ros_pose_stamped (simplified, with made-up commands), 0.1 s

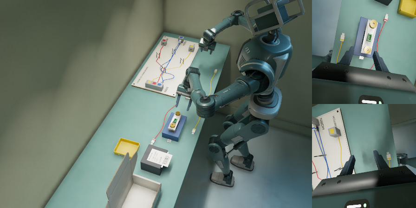R 398 -271 939, 8 -42 -90, -100 -2 -8, 55. L 378 311 943, 6 42 -90, 100 4 9, 56. Base. Camera 102 1378 2106, 26 -64 -72, -92 -38 0
right_pose: {position: {x: 0.3979, y: -0.2712, z: 0.9386}, orientation: {x: 0.690, y: -0.689, z: 0.182, w: 0.126}}
right_gripper: {position: 0.0552}
left_pose: {position: {x: 0.3785, y: 0.3111, z: 0.9426}, orientation: {x: -0.670, y: -0.709, z: -0.181, w: 0.126}}
left_gripper: {position: 0.0560}
base: {forward: 0.0000, left: 0.0000, turn_left: 0.000}

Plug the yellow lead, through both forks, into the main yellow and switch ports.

right_pose: {position: {x: 0.3973, y: -0.2709, z: 0.9391}, orientation: {x: 0.690, y: -0.689, z: 0.183, w: 0.125}}
left_pose: {position: {x: 0.3778, y: 0.3113, z: 0.9429}, orientation: {x: -0.670, y: -0.709, z: -0.181, w: 0.124}}
base: {forward: -0.0477, left: 0.0157, turn_left: 0.001}
